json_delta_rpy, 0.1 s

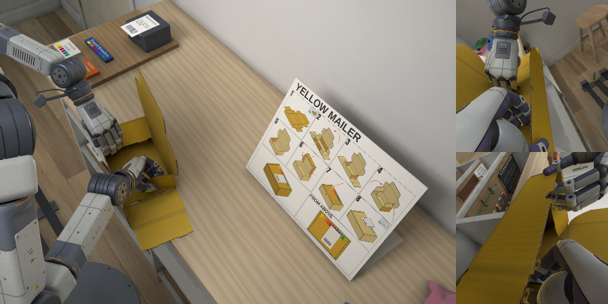R 354 -84 885, 57 -18 -80, 33 94 2, 0, tips 14 34 124, 21 47 125, 5 45 124, -11 44 120, -27 48 109. L 297 90 917, 1 -7 -100, -8 99 -7, 30, tips 21 -27 123, 20 -71 124, 5 -74 124, -13 -78 122, -28 -80 109. Base. Camera 72 -798 1907, 38 51 -77, 80 -60 0

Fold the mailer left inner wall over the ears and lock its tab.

{"left": {"grip": 0.35, "thumb": {"thumb_x": 1.4, "thumb_y": 7.9, "thumb_z": 0.2}, "index": {"index_x": -1.0, "index_y": 2.0, "index_z": -0.5}, "middle": {"middle_x": 0.0, "middle_y": 1.1, "middle_z": -0.7}}}
